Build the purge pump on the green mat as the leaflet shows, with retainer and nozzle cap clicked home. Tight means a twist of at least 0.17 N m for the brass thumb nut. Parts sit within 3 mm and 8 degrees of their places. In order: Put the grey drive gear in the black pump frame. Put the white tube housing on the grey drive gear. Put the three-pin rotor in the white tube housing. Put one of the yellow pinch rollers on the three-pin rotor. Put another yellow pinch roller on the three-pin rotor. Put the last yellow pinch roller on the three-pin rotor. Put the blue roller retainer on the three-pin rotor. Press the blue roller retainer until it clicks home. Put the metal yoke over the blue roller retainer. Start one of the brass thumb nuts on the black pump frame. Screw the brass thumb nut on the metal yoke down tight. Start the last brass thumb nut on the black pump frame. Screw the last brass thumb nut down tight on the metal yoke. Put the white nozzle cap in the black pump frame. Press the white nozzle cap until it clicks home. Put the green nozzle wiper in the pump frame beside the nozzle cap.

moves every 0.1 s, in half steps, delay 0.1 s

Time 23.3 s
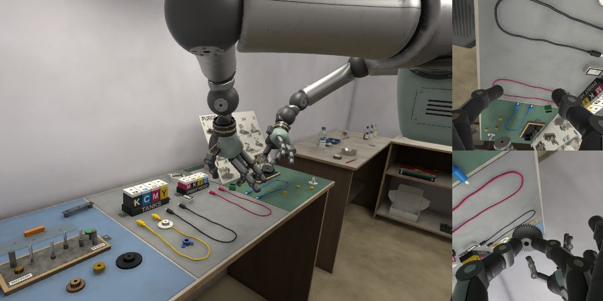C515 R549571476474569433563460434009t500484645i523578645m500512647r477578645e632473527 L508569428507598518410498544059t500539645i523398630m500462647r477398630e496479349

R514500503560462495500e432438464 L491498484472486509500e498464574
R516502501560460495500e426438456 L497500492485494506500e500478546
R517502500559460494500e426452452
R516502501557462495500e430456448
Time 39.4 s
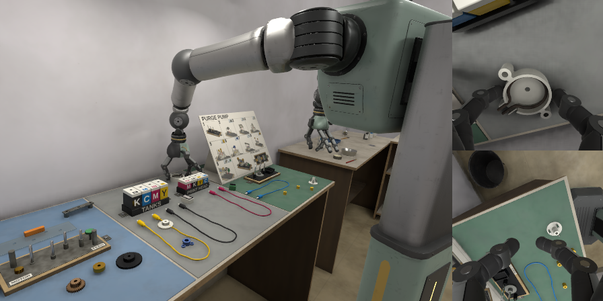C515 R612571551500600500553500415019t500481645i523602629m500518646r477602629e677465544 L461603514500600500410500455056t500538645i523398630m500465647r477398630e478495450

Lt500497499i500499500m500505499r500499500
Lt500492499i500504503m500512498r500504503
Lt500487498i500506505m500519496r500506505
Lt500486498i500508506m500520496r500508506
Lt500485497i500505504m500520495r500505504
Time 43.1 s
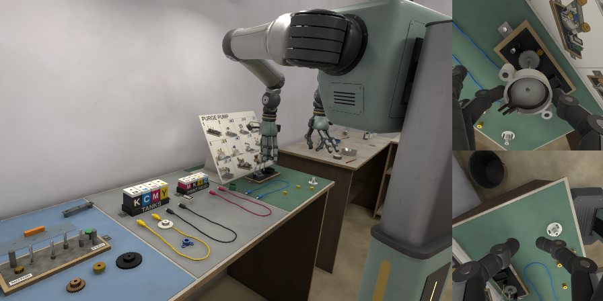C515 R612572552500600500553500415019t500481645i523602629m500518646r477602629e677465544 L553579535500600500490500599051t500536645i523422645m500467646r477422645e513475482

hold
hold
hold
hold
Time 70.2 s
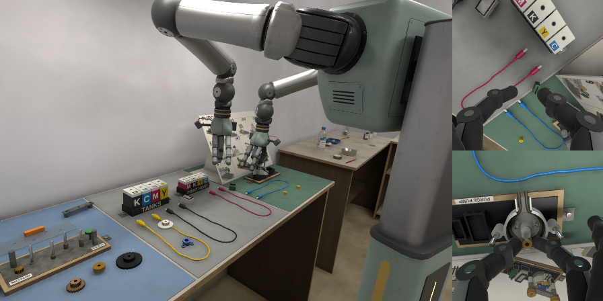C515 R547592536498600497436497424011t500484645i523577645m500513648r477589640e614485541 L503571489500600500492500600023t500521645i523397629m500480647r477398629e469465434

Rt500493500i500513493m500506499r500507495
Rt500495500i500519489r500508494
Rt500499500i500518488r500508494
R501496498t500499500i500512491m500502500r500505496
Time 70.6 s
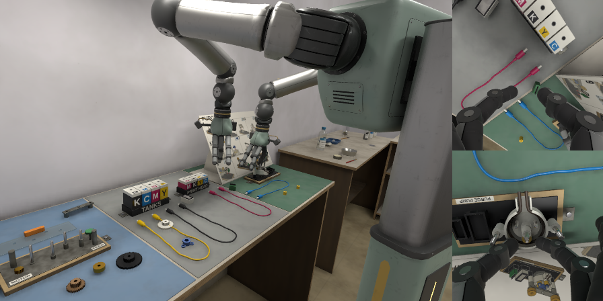C515 R547591537498600497436497424022t500479645i523592638m500518647r477595636e614485541 L503571489500600500492500600023t500521645i523397629m500480647r477398629e469465434

R501480498i500508494
R504460498i500505496r500504496
R516440492502492501500r500504496
R531428483503478500500
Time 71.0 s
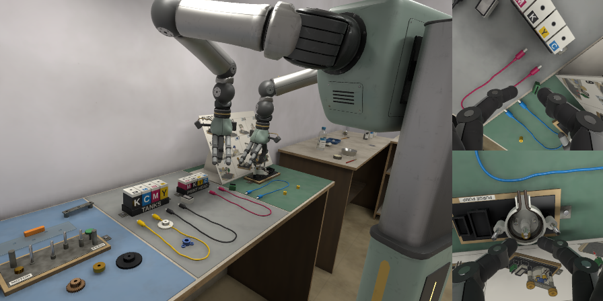C515 R547587536498600497436497424024t500478645i523602630m500520647r477599633e615483541 L503571489500600500492500600023t500521645i523397629m500480647r477398629e469465434

R557446468501454498500r500502498e541452519
R582476452501434498500e552464517
R594494446503426500500e559474518
R594500446501424498500r500502498
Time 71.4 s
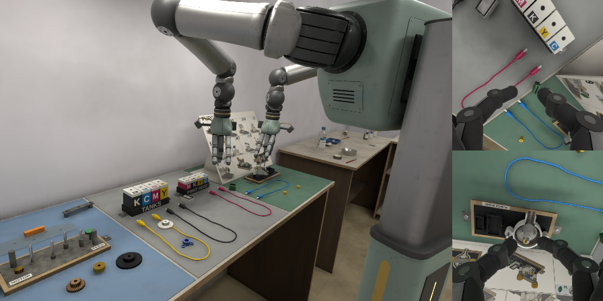C515 R558576530499600498463498407024t500478645i523602629m500520647r477597634e625473545 L503571489500600500492500600023t500521645i523397629m500480647r477398629e469465434

R593498445501422498500
R593504445501426498500r500503497
R583522451503432500500r500505496
R571546456503440500500r500505496
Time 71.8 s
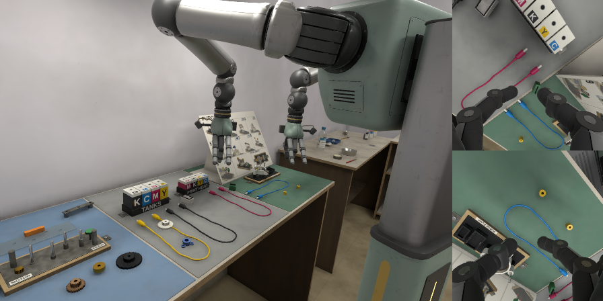C515 R581577517499600500526500404024t500478645i523602629m500520647r477595636e639471548 L503571489500600500492500600023t500521645i523397629m500480647r477398629e469465434

R544566473501464498500r500505496e503538502
R516574492r500504496e488544499
R503562500r500503497
R501540498r500503497
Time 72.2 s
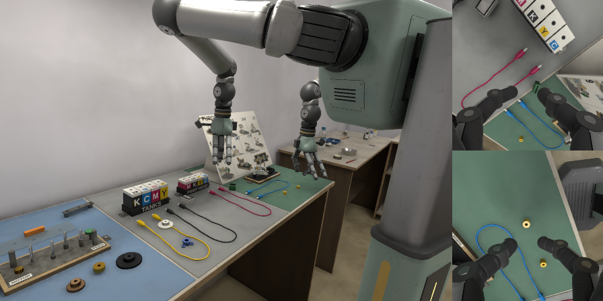C515 R589592512500600500547500412024t500478645i523602629m500520647r477599632e638480548 L503571489500600500492500600024t500521645i523397629m500480647r477398629e469465434

R501518498500500500500r500503498
hold
Rr500503497
hold
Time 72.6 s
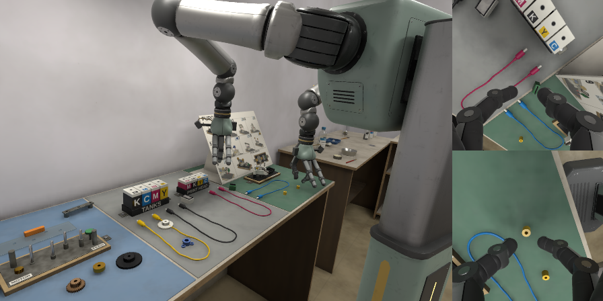C515 R588595512500600500547500412024t500478645i523602629m500520647r477601631e638482548 L503571489500600500492500600024t500521645i523397629m500480647r477398629e469465434

hold
hold
R500498500
R498498499
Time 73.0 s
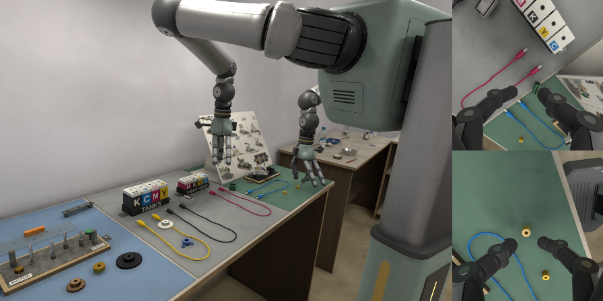C515 R588595512500600500547500412024t500478645i523602629m500520647r477602629e638482548 L503571489500600500492500600024t500521645i523397629m500480647r477398629e469465434

hold
hold
hold
R503510500
R504522501
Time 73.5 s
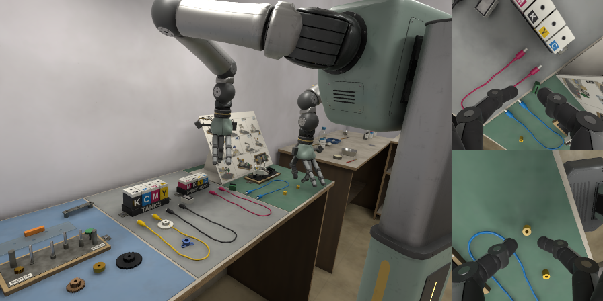C515 R588595512500600500547500412024t500478645i523602629m500520647r477602629e638482548 L503571489500600500492500600024t500521645i523397629m500480647r477398629e469465434

R503526500
R502524501
R500520500
R501516498
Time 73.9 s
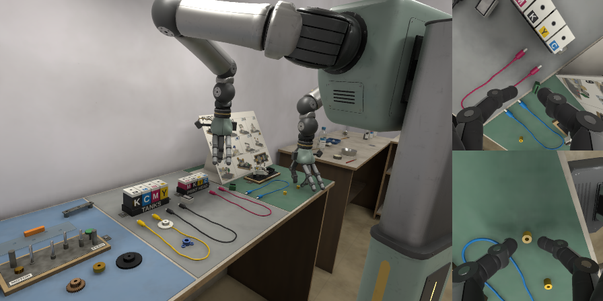C515 R588601513500600500547500412024t500478645i523602629m500520647r477602629e637485548 L503571489500600500492500600024t500521645i523397629m500480647r477398629e469465434

R501510498
hold
hold
hold
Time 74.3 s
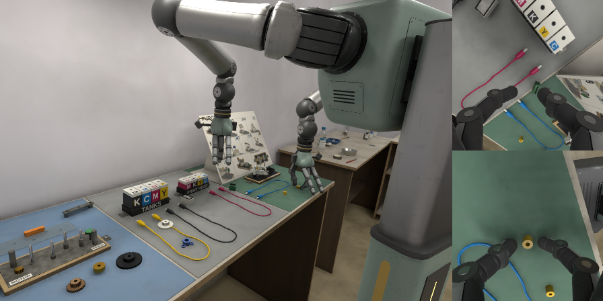C515 R588603513500600500547500412024t500478645i523602629m500520647r477602629e637487547 L503571489500600500492500600024t500521645i523397629m500480647r477398629e469465434

Rt500503500m500496500
R501500498t500505500m500495500
Rm500495500
Rt500505500m500495500
Rt500505500m500495500
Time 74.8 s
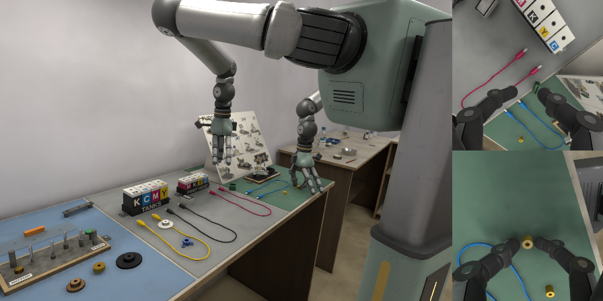C515 R588603513500600500547500412015t500482645i523602629m500515647r477602629e637487547 L503571489500600500492500600024t500521645i523397629m500480647r477398629e469465434

Rt500505500m500495500
Rt500505500m500495500
Rt500502499m500496498r500499501
Rt500504498i500496504m500491496r500495504
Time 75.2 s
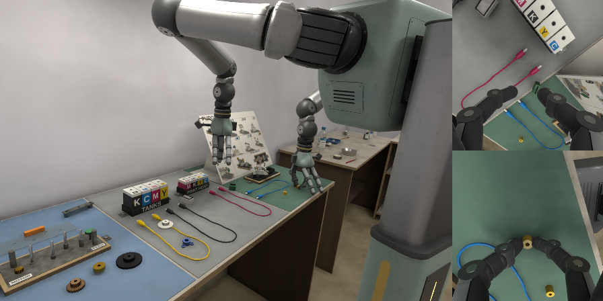C515 R588603513500600500547500412009t500486645i523602629m500512648r477602629e637487547 L503571489500600500492500600024t500521645i523397629m500480647r477398629e469465434

Rt500505497i500494505m500489495r500494505
Rt500507497i500494505r500494505
Ri500494505r500494505
R501496498i500494505r500493505
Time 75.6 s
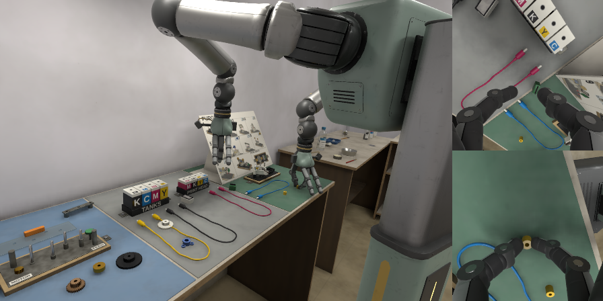C515 R588603513500600500547500412007t500486644i523597634m500511647r477596634e637487547 L503571489500600500492500600024t500521645i523397629m500480647r477398629e469465434

R501482498i500493505r500493505
R501464498r500493504
R501440498r500493504
R501420498i500497502r500493504e509442505
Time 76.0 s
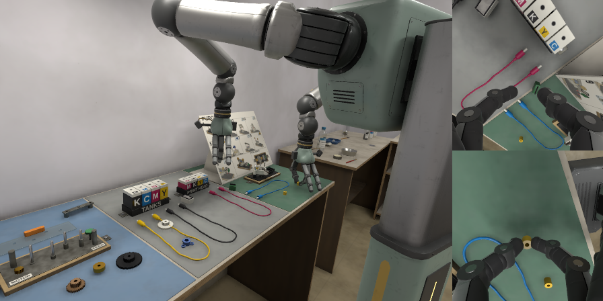C515 R588598512500600500547500412007t500486644i523589640m500511647r477588640e638485548 L503571489500600500492500600024t500521645i523397629m500480647r477398629e469465434

R495404504i500496502r500493504e509430502 Le502496504
R480406513500502500500e501434498
R454434530500506500500 Le498506499
R425466548500510500500i500496502r500497501
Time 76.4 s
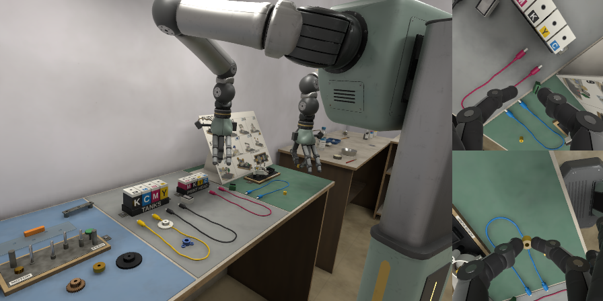C515 R585579515500600500546500411007t500486644i523585642m500511647r477581644e639471548 L503571489500600500492500600024t500521645i523397629m500480647r477398629e469464434

R412490556498510499500
R406496559500510500500t500506498i500496502r500498501
R409502559500512500500e431504482
R417508555500512500500i500497501
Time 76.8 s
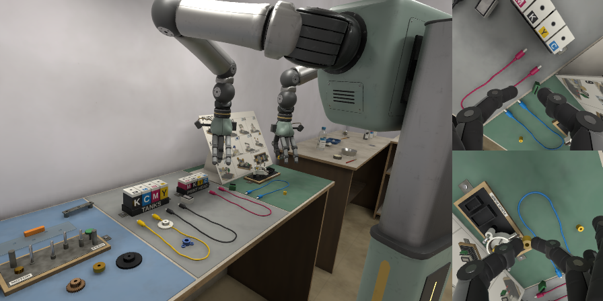C515 R565577528500600500539500408007t500486645i523581644m500511647r477578645e629470546 L503571489500600500492500600024t500521645i523397629m500480647r477398629e469465434

R438530541502508501500
R465554523502504501500i500497501
R487552510
R498536503
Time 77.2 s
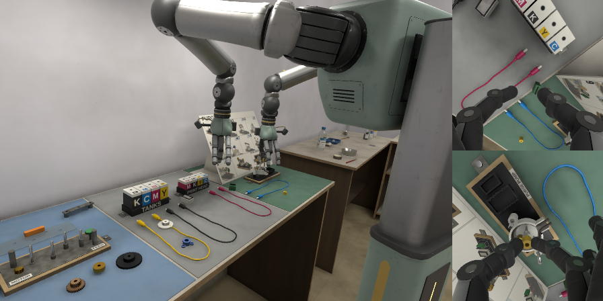C515 R553586535501600500534499406007t500486645i523578645m500511647r477578645e616476542 L503571489500600500492500600024t500521645i523397629m500480647r477398629e469465434

R504516501
hold
hold
hold
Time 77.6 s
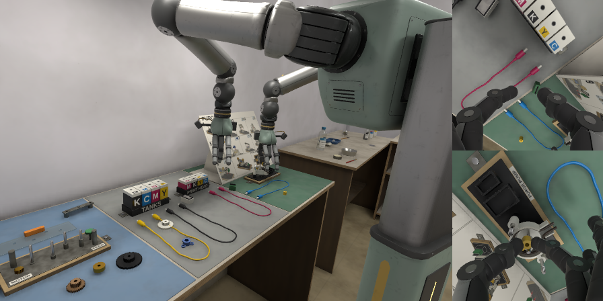C515 R553588536500600500534500406007t500486645i523578645m500511647r477578645e616478542 L503571489500600500492500600024t500521645i523397629m500480647r477398629e469465434

hold
R500500497496500499500
R500500497491500498500
R501500496
R501500498
